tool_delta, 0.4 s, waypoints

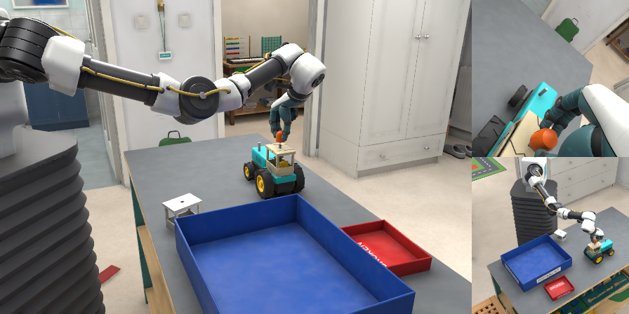R 126 367 1105, 0 100 -1, -39 0 92, 19, tips 15 30 124, 24 65 125, 6 63 124, -10 43 56, -22 42 51. Base. Camera 561, -1 37 93, 100 2 0

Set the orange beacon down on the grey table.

R528498488500500525485t500512496i498493498m500494498r500500500l500500500 B500500500
